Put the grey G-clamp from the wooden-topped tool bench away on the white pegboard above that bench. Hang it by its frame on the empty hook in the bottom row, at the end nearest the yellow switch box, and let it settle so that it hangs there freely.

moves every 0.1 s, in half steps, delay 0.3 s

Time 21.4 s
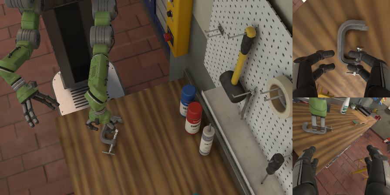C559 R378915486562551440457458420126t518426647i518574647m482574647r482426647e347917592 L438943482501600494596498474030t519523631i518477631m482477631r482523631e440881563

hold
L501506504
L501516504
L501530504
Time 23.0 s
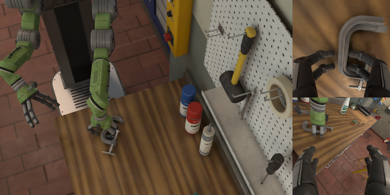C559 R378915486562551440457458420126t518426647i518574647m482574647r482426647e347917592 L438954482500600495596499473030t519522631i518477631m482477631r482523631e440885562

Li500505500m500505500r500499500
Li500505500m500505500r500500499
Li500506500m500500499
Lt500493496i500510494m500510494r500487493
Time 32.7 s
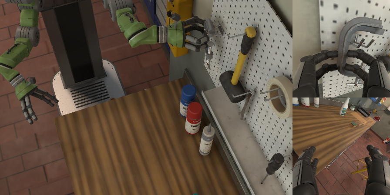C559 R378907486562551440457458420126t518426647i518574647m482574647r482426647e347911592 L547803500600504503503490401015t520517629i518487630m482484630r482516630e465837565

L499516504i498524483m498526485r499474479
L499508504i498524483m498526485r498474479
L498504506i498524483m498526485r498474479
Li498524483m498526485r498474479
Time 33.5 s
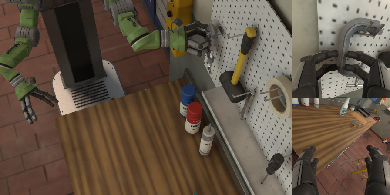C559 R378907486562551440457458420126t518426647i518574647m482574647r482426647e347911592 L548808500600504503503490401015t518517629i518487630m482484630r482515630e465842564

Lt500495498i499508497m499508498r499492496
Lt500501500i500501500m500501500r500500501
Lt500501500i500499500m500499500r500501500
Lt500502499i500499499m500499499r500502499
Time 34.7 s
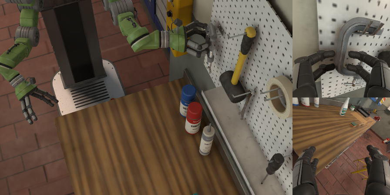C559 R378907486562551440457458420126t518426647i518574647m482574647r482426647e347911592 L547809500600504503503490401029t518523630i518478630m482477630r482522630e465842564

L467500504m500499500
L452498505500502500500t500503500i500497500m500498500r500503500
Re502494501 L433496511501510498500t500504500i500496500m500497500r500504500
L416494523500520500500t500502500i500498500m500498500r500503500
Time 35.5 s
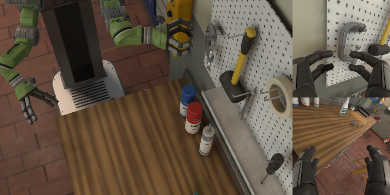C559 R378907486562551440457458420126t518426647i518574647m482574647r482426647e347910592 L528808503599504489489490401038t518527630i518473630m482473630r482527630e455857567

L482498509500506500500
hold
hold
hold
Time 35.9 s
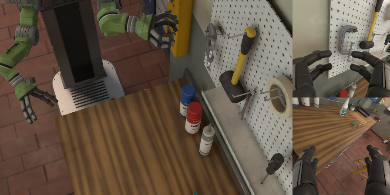C559 R378907486562551440457458420126t518426647i518574647m482574647r482426647e347910592 L517807507597504477477490403045t518531630i518469630m482470631r482531630e451864571

hold
hold
hold
hold
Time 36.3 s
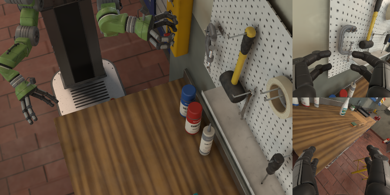C559 R378907486562551440457458420126t518426647i518574647m482574647r482426647e347910592 L517807506597504477478490403046t518531630i518469630m482469631r482531630e450864571

hold
L501500503
hold
hold
hold
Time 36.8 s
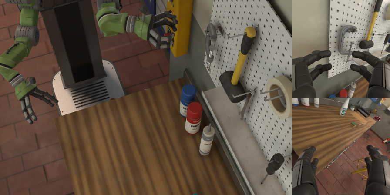C559 R378907486562551440457458420126t518426647i518574647m482574647r482426647e347910592 L517807506597504477478490403046t518531630i518469630m482469631r482531630e451864571

hold
hold
hold
hold
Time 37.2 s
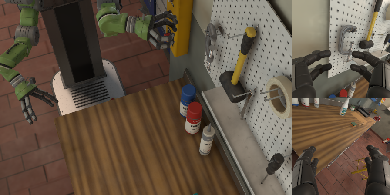C559 R378907486562551440457458420126t518426647i518574647m482574647r482426647e347910592 L517807506597504477478490403046t518531630i518469630m482469631r482531630e451864571

hold
hold
hold
hold
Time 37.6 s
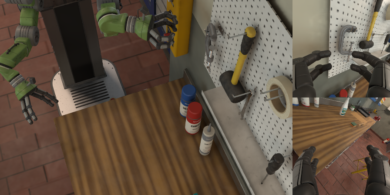C559 R378907486562551440457458420126t518426647i518574647m482574647r482426647e347910592 L517807506597504477478490403046t518531630i518469630m482469631r482531630e451864571

done
